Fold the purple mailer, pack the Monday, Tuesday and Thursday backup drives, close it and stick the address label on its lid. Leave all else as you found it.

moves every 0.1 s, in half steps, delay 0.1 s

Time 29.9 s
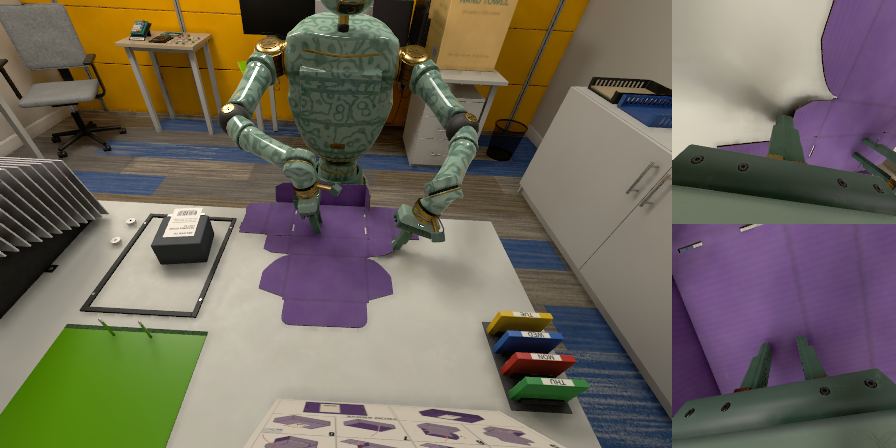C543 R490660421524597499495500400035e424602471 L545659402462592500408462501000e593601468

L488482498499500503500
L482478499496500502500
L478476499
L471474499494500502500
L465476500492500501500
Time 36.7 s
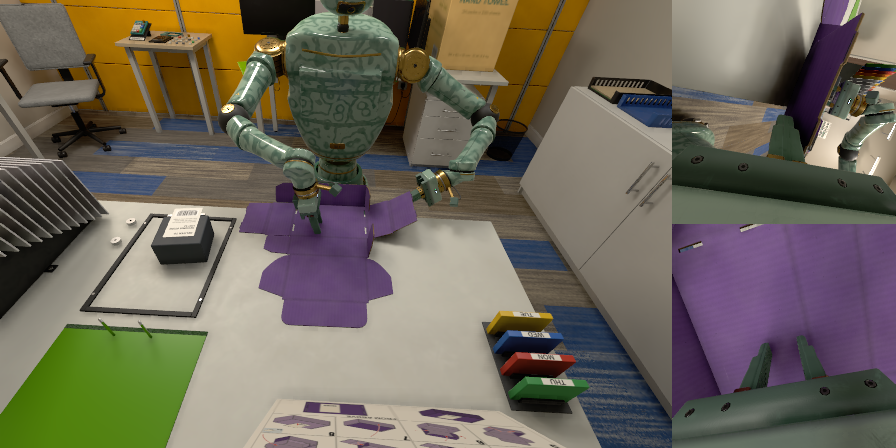C543 R490660421524597499495500400035e424602471 L551651441416549479452413488000e631611517

L472446479504538459500
L457448486504532459500
L443454494502520460500
L436458499502508458500
L431468501501502461500
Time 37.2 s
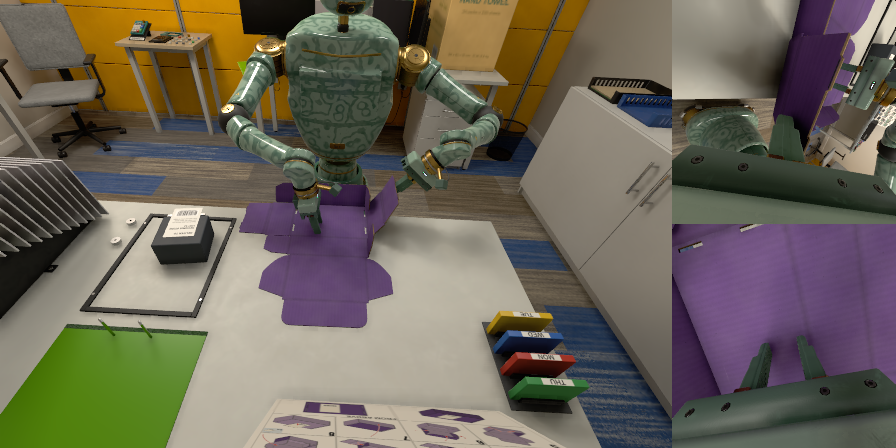C543 R490660421524597499495500400035e424602471 L541638437437578501422437502000e623605493

L429478502500500463500
L431492501500500465500
L440492502499500468500
L474472500500500474500
L510448498500500480500
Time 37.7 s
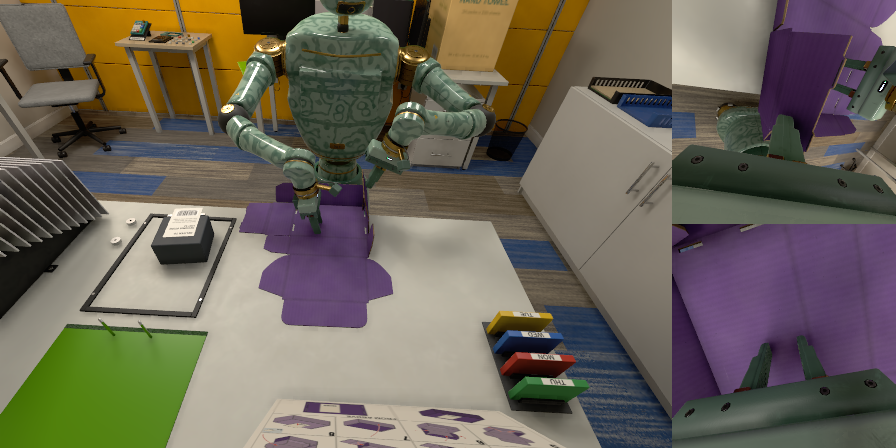C543 R490660421524597499495500400035e424602471 L524633438466594500406466502000e606596474

L538432497501500482500
L544426496501500482500
L527432497
R499512503 L498452496497508499540
R496466502500498500500 L460498487485542506540e470524485
